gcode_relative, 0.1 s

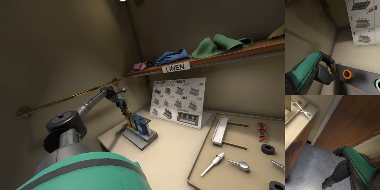R 447 -217 94, 0 0 -100, 100 1 0, 96, tips 15 -12 123, 21 106 124, 4 106 125, -13 107 122, -28 104 102. L 275 858 147, 0 -1 -100, -55 -84 1, 18, tips 15 -31 124, 24 -63 125, 6 -64 125, -10 -42 56, -22 -42 51. Base. Head 67 9. Camera 175 86 440, 32 91 -27, 88 -39 -27

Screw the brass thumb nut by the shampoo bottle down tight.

T2 G91 G1 X-0.1 Y0.4 Z0.1 A0.6 B-0.4 C-6.4 S3.1
T2 M100 (thumb) 0.7 5.2 2.0
T2 M100 (index) 0.7 -4.1 1.9
T2 M100 (middle) -0.7 -4.0 2.0
